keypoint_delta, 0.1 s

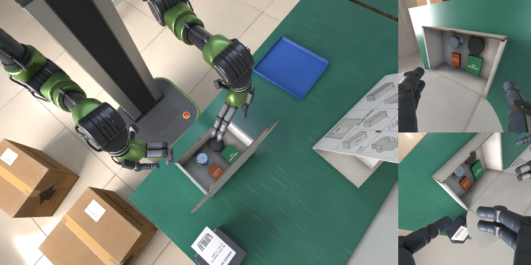R -171 653 133, 63 77 -12, 77 -59 26, 36, tips 0 -27 129, 12 26 131, -12 26 131. L 30 682 259, -19 85 -49, 62 49 61, 126, tips 0 75 146, 12 -74 147, -12 -74 147. Base. Camera 846, -10 94 32, 99 11 0

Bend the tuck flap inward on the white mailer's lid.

R513492502504496496498499488t500500500i500500500m500500500 L500503500496498497502503502t500495500i500504500m500505500 B500500500
